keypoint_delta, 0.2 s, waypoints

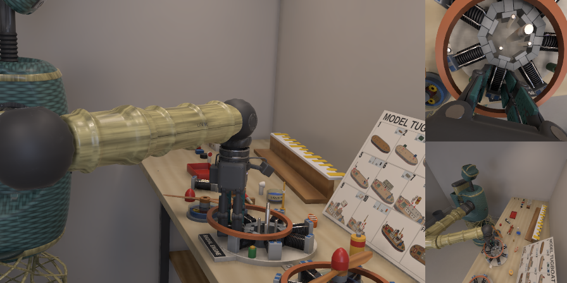R 55 420 1083, 0 100 0, -15 0 -99, 32. Camera 457, 1 21 98, 100 -4 0

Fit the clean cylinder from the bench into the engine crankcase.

R500500500501501506499501495
